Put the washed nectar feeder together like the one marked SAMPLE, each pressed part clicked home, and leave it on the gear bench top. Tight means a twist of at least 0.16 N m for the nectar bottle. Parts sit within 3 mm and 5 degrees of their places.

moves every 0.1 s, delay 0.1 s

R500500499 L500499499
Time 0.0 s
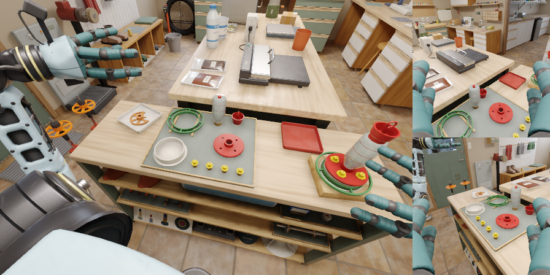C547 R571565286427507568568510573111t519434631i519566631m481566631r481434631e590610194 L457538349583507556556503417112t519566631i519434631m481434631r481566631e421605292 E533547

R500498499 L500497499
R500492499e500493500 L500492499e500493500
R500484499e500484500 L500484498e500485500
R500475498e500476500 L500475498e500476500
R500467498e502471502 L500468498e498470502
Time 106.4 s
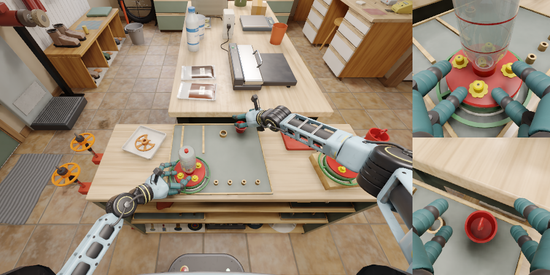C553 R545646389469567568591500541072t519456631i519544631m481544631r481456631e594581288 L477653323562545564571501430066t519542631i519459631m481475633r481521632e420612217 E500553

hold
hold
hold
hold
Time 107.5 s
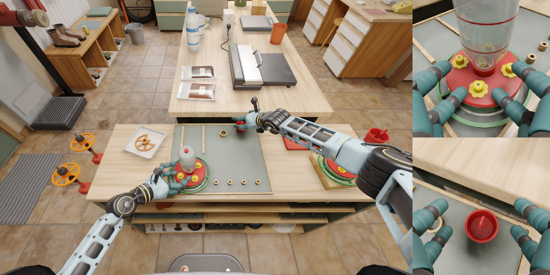C553 R545647388469566568591500542072t519456631i519544631m481544631r481456631e594581288 L477653323562545564571501430066t519542631i519459631m481475633r481521632e420612217 E500553

R497514507
R496520510
R496522510
R497521508
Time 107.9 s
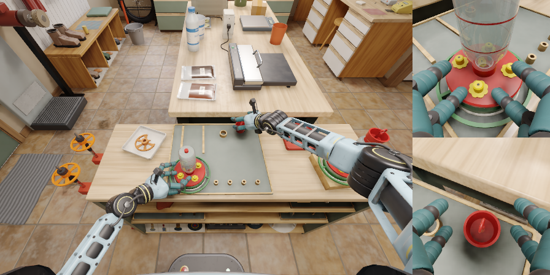C553 R544651390468566568591500542072t519456631i519544631m481544631r481456631e590582289 L477653323562545564571501430066t519542631i519459631m481475633r481521632e420612217 E500553

R499518505
R500513502
hold
hold
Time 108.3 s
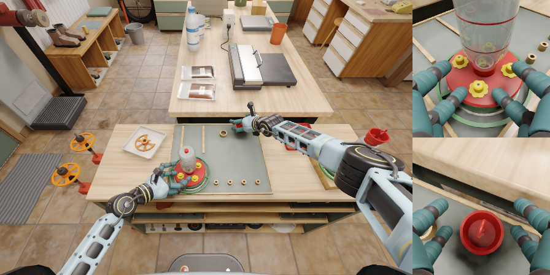C553 R543656392468566568591500542072t519456631i519544631m481544631r481456631e585584291 L477653323562545564571501430066t519542631i519459631m481475633r481521632e420612217 E500553

hold
hold
hold
Rm500484500r500516500
Rr500517500
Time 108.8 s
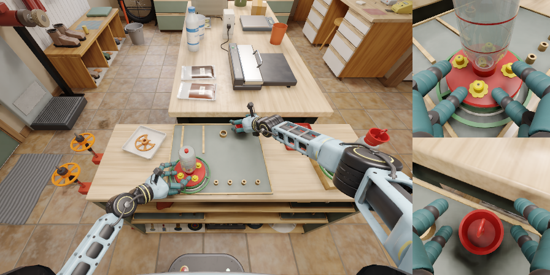C553 R544656392469566568591500542072t519456631i519544631m481544631r481456631e584584291 L477653323562545564571501430066t519542631i519459631m481475633r481521632e420612217 E500553

Rm500485500r500516500
Rm500487500r500513499
Rm500487500r500515499
hold
